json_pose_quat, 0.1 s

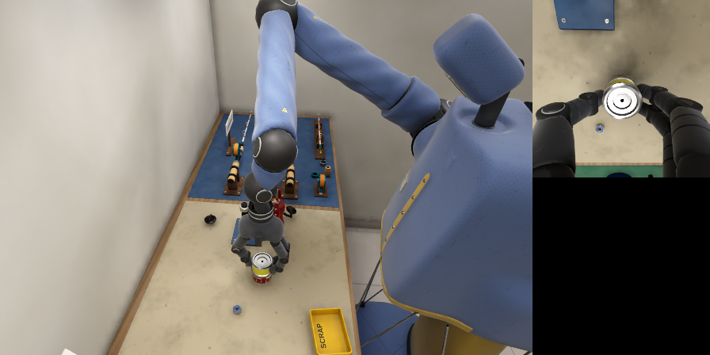R 491 192 65, -1 0 -100, -99 -14 1, 44, tips 0 -34 176, 15 32 178, -15 32 178. Camera 327 718 781, 22 -76 -61, -96 -28 0
{"arm": {"position": [0.491, 0.192, 0.065], "rotation": [0.002, 0.754, -0.657, -0.003], "gripper": 0.044, "thumb": [0.000, -0.034, 0.176], "index": [0.015, 0.032, 0.178], "middle": [-0.015, 0.032, 0.178]}}

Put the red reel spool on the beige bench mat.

{"arm": {"position": [0.491, 0.192, 0.057], "rotation": [0.000, 0.754, -0.657, -0.003], "gripper": 0.029, "thumb": [0.000, -0.024, 0.174], "index": [0.015, 0.024, 0.176], "middle": [-0.015, 0.024, 0.176]}}
